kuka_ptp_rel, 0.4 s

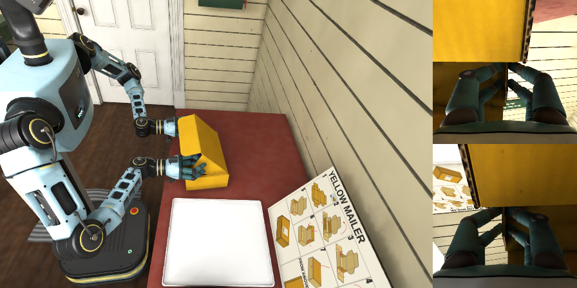R joints 23 40 -74 114 -57 -70 9, 503 -115 908, 100 0 -5, 0 100 4, 0, tips 19 -8 129, 19 5 128, -19 6 129, -19 -7 129. L joints 34 41 -87 115 -52 -79 10, 494 110 907, 100 1 -5, -1 100 1, 2, tips 18 11 129, 19 -7 128, -19 -8 128, -19 11 129. Torso joints 698. Base. Camera 419 -695 1594, 15 70 -69, 99 -14 8

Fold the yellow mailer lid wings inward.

R: PTP_REL {A1 0.07, A2 0.03, A3 -0.04, A4 0.05, A5 0.18, A6 0.07, A7 -0.20}
L: PTP_REL {A1 -4.13, A2 11.02, A3 -2.21, A4 11.02, A5 -3.81, A6 -1.45, A7 0.10}
L: GRIP(25.2)
L: SET_thumb({thumb_x 0.0, thumb_y 13.1, thumb_z 3.0})
L: SET_index({index_x 0.0, index_y -12.8, index_z 2.5})
L: SET_middle({middle_x 0.0, middle_y -12.1, middle_z 2.1})
L: SET_ring({ring_x 0.0, ring_y 13.3, ring_z 0.7})
